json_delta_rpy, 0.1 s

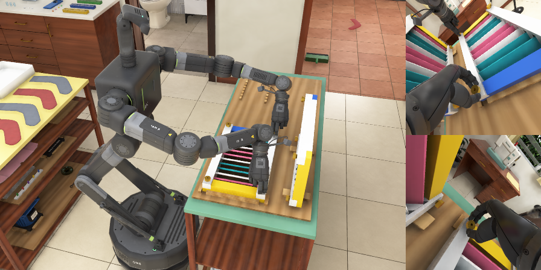R 612 -188 79, 0 1 -100, 17 -99 -1, 19, tips 15 29 125, 23 63 126, 6 63 125, -10 43 56, -22 42 50. L 611 193 77, 1 0 -100, -5 100 0, 18, tips 16 -30 124, 24 -63 126, 6 -63 125, -10 -43 56, -22 -41 51. Base. Camera 703 -1222 1171, -24 74 -63, 96 28 -3

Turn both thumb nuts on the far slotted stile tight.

{"right": {"position": {"x": 0.8, "y": -0.1, "z": -0.3}, "rotation": {"roll": -0.2, "pitch": -0.1, "yaw": 8.6}, "grip": 0.21, "thumb": {"thumb_x": -0.4, "thumb_y": -2.1, "thumb_z": 0.2}, "index": {"index_x": -0.1, "index_y": 1.6, "index_z": 0.1}, "middle": {"middle_x": 0.0, "middle_y": 1.5, "middle_z": 0.2}}, "left": {"position": {"x": 0.5, "y": 0.7, "z": -0.4}, "rotation": {"roll": 0.2, "pitch": 0.1, "yaw": 8.8}, "grip": 0.21, "thumb": {"thumb_x": 0.1, "thumb_y": 1.9, "thumb_z": 0.2}, "index": {"index_x": 0.1, "index_y": -1.2, "index_z": 0.2}, "middle": {"middle_x": 0.0, "middle_y": -1.2, "middle_z": 0.2}}}
